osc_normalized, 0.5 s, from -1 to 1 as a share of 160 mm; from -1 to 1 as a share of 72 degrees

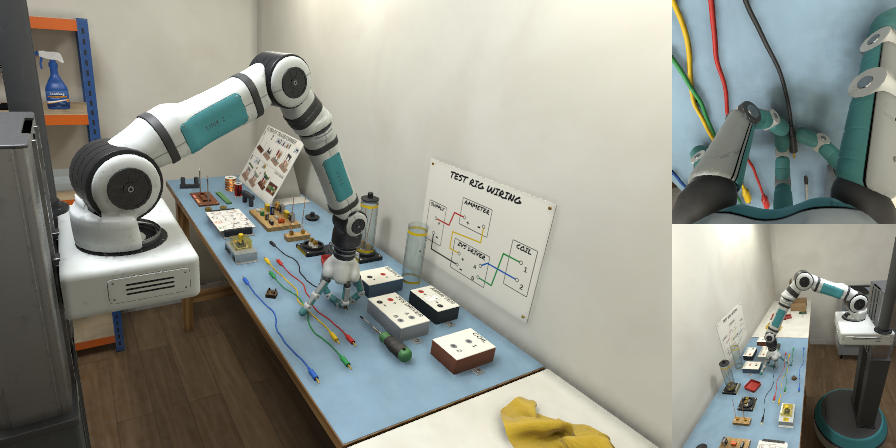R 582 137 -1, -4 7 -100, 49 -87 -9, 7, tips 0 -4 132, 111 -36 131, 14 17 131, -6 5 132, -110 -36 132. Base. Camera 1 -814 665, 47 80 -36, 87 -48 7

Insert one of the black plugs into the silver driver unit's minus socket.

[0.002, 0.000, 0.096, 0.000, 0.000, 0.000, 1.00, 0.000, 0.008, -0.006, -0.042, 0.015, 0.035, -0.006, -0.006, -0.006, 0.007, -0.007, -0.006, 0.046, 0.013, 0.040, 0.000, 0.000, 0.000]
